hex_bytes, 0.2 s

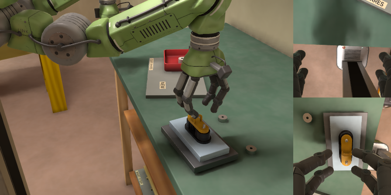R 113 384 615, 0 100 0, -92 0 -39, 34, tips 18 -25 147, 18 25 147, -18 25 146, -18 -25 146. L -143 395 1089, 0 100 0, 30 0 -95, 126, tips 18 74 147, 18 -74 147, -18 -74 147, -18 74 147. Base. Camera 491, -2 50 87, 100 3 0

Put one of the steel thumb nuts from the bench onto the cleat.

9796A57D2800800800BB28008008008008008008008008008008008007FD7FB800800800800000800800800800800800800800800800800800800800800
